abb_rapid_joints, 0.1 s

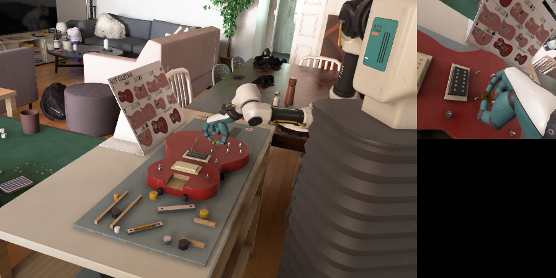R joints -16 17 114 -15 -77 60, 335 -380 90, 0 0 -100, 63 -78 0, 8, tips 18 30 106, 18 63 108, 6 45 63, -10 42 57, -22 42 51. Torso joints 444. Base. Camera 611 740 604, -20 -90 -40, -98 18 9
MoveAbsJ [-15.9,17.5,113.9,-15.0,-77.2,59.8], vmax, fine, tool0;
g_MoveTo 8.3;
Set_thumb [18.1,30.4,106.4];
Set_index [18.2,62.5,107.8];
Set_middle [6.2,44.8,63.1];
Set_ring [-10.5,42.2,56.5];
Set_little [-21.8,41.8,51.5];
Set_torso [444.1];
Set_base [0.0,0.0,0.0];

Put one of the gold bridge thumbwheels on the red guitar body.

MoveAbsJ [-15.8,17.0,113.1,-15.4,-76.5,59.8], vmax, fine, tool0;
g_MoveTo 0.0;
Set_thumb [18.2,33.3,105.0];
Set_index [19.1,56.7,104.9];
Set_middle [6.2,44.8,63.0];
Set_ring [-10.7,42.5,56.2];
Set_little [-21.1,40.9,52.1];
Set_base [0.1,0.0,0.0];
